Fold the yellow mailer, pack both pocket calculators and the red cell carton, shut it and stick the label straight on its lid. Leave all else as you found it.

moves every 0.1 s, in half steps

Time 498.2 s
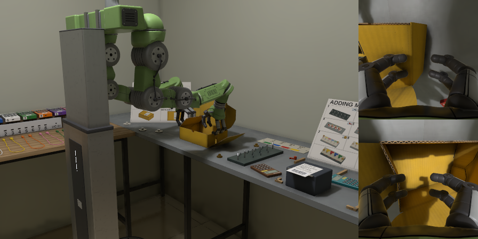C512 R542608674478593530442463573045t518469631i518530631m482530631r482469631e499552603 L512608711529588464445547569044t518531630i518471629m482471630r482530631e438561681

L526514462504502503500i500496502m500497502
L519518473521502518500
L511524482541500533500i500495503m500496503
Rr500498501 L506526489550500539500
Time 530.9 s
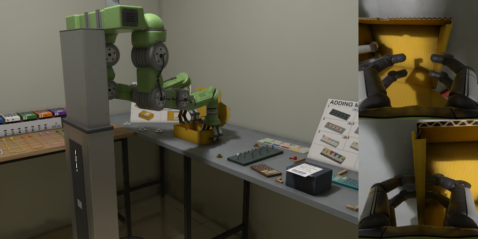C512 R542622673500600500438500578007t518490623i518513624m482513624r482492627e497555612 L514606709513598483439522576045t519530630i518469631m482470630r482531630e443558677

Rt500507500i500488496m500488495r500523487
Rm500487494 Lt499500502
R497498504t500506498i500487494r500523485
Ri500486492m500486491r500523483
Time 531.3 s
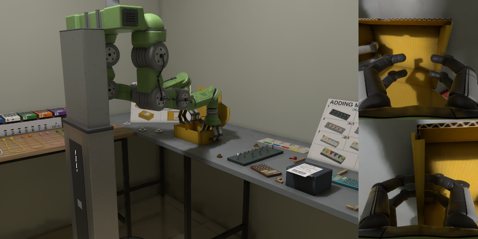C512 R543622673500600500438500578006t518492626i518513626m482514627r482493629e497555612 L514606709513598483439522576045t518530630i518469631m482470630r482531630e443558677

Rt500505496i500486491r500523482
Rt500504497i500489493m500489493r500518487
R495500503t500501499i500496498m500496498r500507496
R495502503t500499500i500501500m500501500r500500501
Rt500499500r500499500
Rt500498500i500502500m500502500r500498500e500506502 Lt500500502
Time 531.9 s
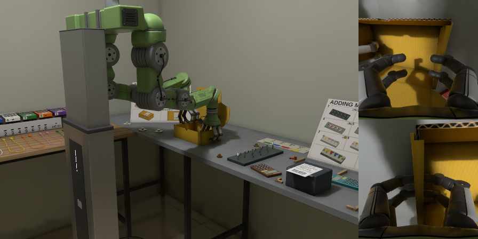C512 R542622673500600500437500578008t518490626i518514627m482515627r482491630e497555612 L514606709514598483438522576045t518530630i518469631m482470630r482531630e442558677

R497488504t500498500i500503500m500503500r500498499
R498468502t500493501i500506501m500506501r500493500
R498450502t500485503i500513502m500513502r500482499
R498444502t501481505i500515506m500515505r500478500
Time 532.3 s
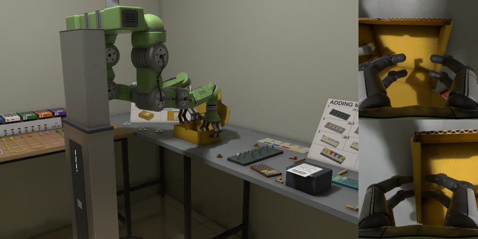C512 R542616674500600500437500578023t518482628i518521627m482521628r482482630e496553611 L514606709514598483438522576044t518529630i518469631m482470630r482531630e442558677

R495448507503500505500t501487504i500511504m500511503r500486501
R492456513507500507500i500505501m500504501r500495501
R487464518511500510500i500500499
R482472523515500510500
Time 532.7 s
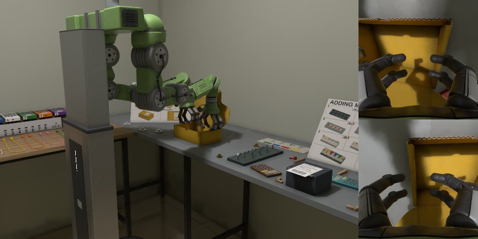C512 R540607676497600504437495578046t519469632i518531631m482531631r482469631e497548611 L514606709514598483439522576044t518529630i518469631m482470630r482531630e443558677

R482484523515500510500t500501499
R482496521513500510500
R487506518511498510500
R490514515507498507500
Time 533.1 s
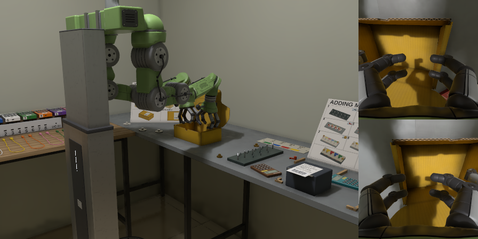C512 R536604681489599514438483577045t519469631i518530631m482531631r482469631e497548611 L514606709514598483439522576044t518529630i518469631m482470630r482531630e443558677

R495520507
R498522502 Lt500501502
R498524500
R498528500
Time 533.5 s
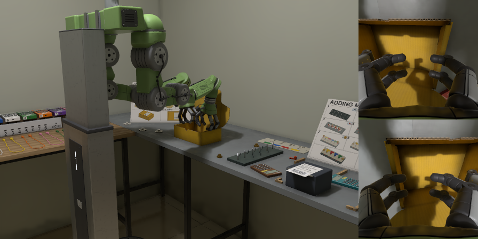C512 R535607682488598515438481576044t519471629i518530631m482531631r482470630e497549611 L514606709514598483439522576044t518529630i518469631m482470630r482531630e443558677

R498530500498500500500t500498503
R498530500496500497500
R498520500503500505500t499497504
R498506498512500512500r500498501 L498514498
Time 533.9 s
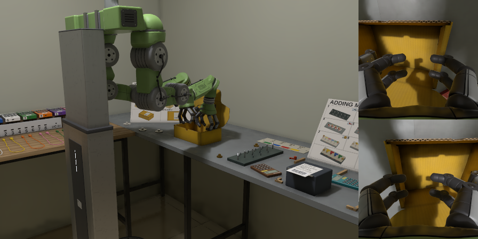C512 R535607682490599513438484577044t519471629i518530631m482531631r482470630e497549612 L514606709514597483439522576044t518529630i518469631m482470630r482531630e443558677

R501490496515500510500t499497504r500498501 L498500498
R506476491t500497504r500499501 L493482503
R515464472504498503500 L477468519498500500500
R525458447498498500500t501501499r500501500 L453458537502500500500
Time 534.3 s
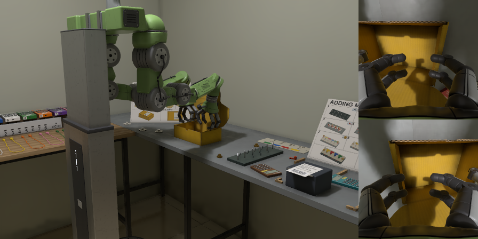C512 R537603680485597518439477576047t518467633i518530631m482531631r482469631e497548609 L512603711514597482439523576045t518530632i518469631m482470630r482531630e441556677

R537462423495500495500t500502497 L434460556506500503500t500500499
R545466410495500495500 L426466567505500505500
R544474418494500497500t500501499 L433474562505500505500
R537482437494500497500 L450482549
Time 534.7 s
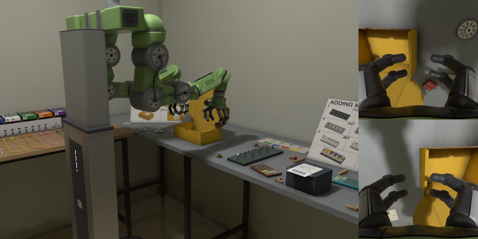C512 R545596665488598516438480576045t518469631i518530631m482531631r482469631e498545602 L499596722512598485438520576045t518530631i518469631m482470630r482531630e436552680

R522492465 L471490528504500503500
R506496489
L498500500
hold
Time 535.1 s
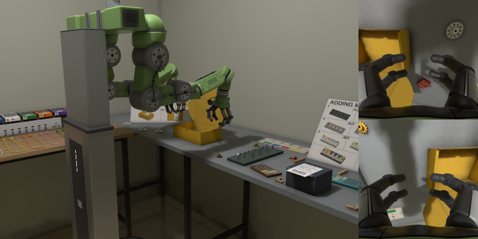C512 R549594659489598514438483576045t518470631i518530631m482531631r482469631e498544600 L494595727511598486438518577045t518530631i518469631m482470630r482531630e435552681

R498500498
hold
R499500496
L496498499
hold
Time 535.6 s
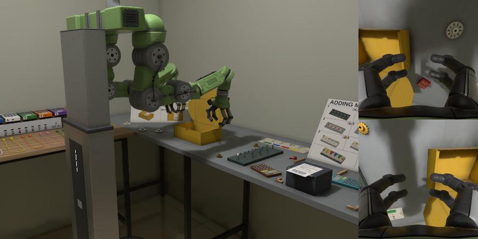C512 R549594659489599514438483576045t518470631i518530631m482531631r482469631e498544600 L494594727511598486438517577045t518530631i518469631m482470630r482531630e435552681

hold
R498500498
hold
Lt500502501i500499502m500498502r500502502
Lt500511509i500489510m500489510r500511510
Lt500525516i500474516m500473516r500526517
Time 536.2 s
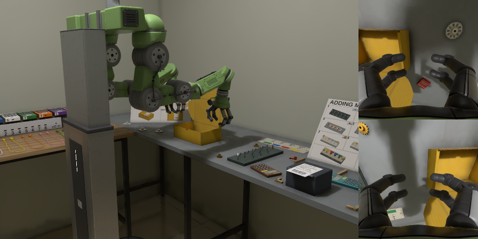C512 R549594659489599513438483576045t518470631i518530631m482531631r482469631e498544600 L494594727511598486438517577048t518532632i518468632m482468632r482532632e435552681

Lt500534513i500468513m500468513r500531513
Lt500528506i500474506m500474506r500526506
Lt500516500i500482500m500483500r500518500
Lt500508499
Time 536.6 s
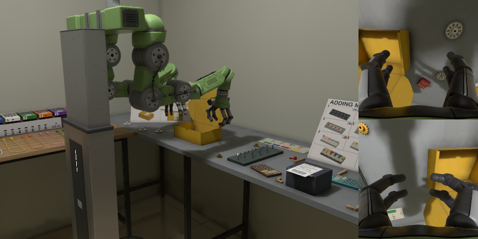C512 R549594659489599513438483576045t518470631i518530631m482531631r482469631e498544600 L494594727511598486438517577124t518570648i518430647m482430647r482570647e435552681

hold
hold
Rt500498502i500502502m500501502r500498502
Rt500490509i500511510m500511510r500489510
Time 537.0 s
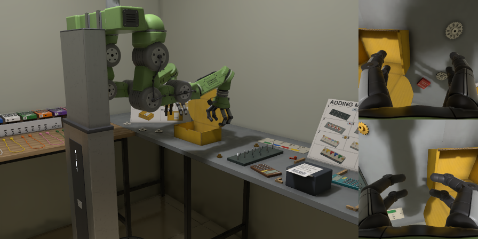C512 R549594659489599513438483576046t518469631i518531631m482531631r482469632e498544600 L494594727511598486438517577126t518574647i518426646m482427646r482574646e435552681

Rt500477515i500527516m500526515r500474515
Rt500464513i500532513m500532513r500468513
Ri500526506m500526506r500474506
Rt500483500i500517500m500518500r500482500
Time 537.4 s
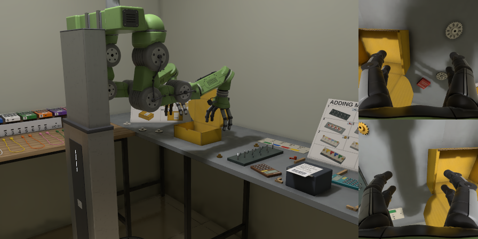C512 R549594659489599513438483576116t518434648i518565647m482565647r482435648e498544600 L494594727511598486438517577126t518574647i518426646m482427646r482574646e435552681

Rt500492499m500509499
Rt500496499r500496499
hold
Ri500501500
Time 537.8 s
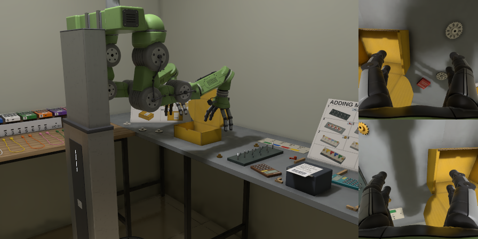C512 R549594659489599513438483576126t518426647i518573646m482574646r482426646e498544600 L494594727511598486438517577126t518574647i518426646m482427646r482574646e435552681

R504498486498508500500 L497500504500492502500
R516500464496524501500e502514488 L494500511499478504500e503496505
R527500444496540501500 L491498521497462506500
R534500430496548501500 L487498528497450506500
